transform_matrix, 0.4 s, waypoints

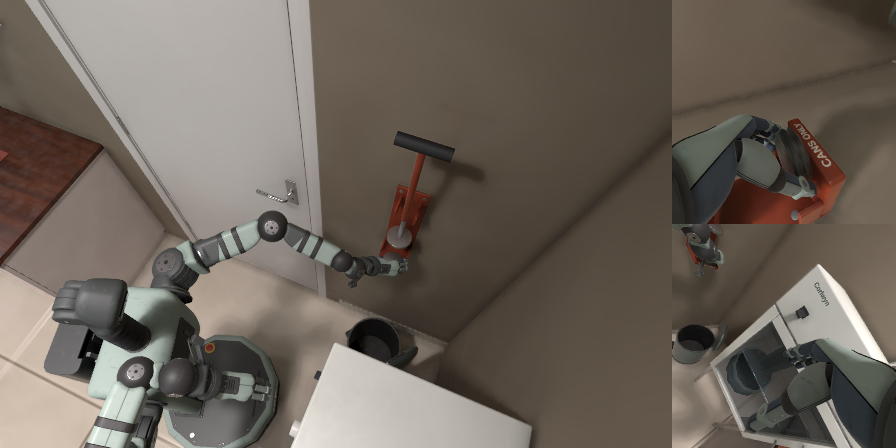R 336 -91 1250, 0 0 -100, 100 0 0, 81, tips 13 -10 103, 18 89 104, 3 90 105, -11 90 102. L 710 369 967, 24 70 -67, -95 31 -1, 69, tips 13 1 105, 18 -82 106, 3 -78 105, -10 -75 102. Camera 549 -208 2261, -3 48 -88, 100 6 0
right matrix: 0.000 1.000 -0.002 0.336 1.000 0.000 0.000 -0.091 0.000 -0.002 -1.000 1.250; gripper: 0.081; thumb: 0.013 -0.010 0.103; index: 0.018 0.089 0.104; middle: 0.003 0.090 0.105; ring: -0.011 0.090 0.102
left matrix: -0.207 -0.950 0.235 0.710 -0.639 0.313 0.702 0.369 -0.741 -0.005 -0.672 0.967; gripper: 0.069; thumb: 0.013 0.001 0.105; index: 0.018 -0.082 0.106; middle: 0.003 -0.078 0.105; ring: -0.010 -0.075 0.102

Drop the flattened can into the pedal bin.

right matrix: 0.000 1.000 -0.001 0.336 1.000 0.000 0.000 -0.091 0.000 -0.001 -1.000 1.250
left matrix: -0.206 -0.950 0.235 0.710 -0.640 0.313 0.702 0.369 -0.740 -0.006 -0.672 0.967; gripper: 0.053; thumb: 0.013 -0.002 0.105; index: 0.018 -0.080 0.106; middle: 0.004 -0.074 0.105; ring: -0.010 -0.074 0.102
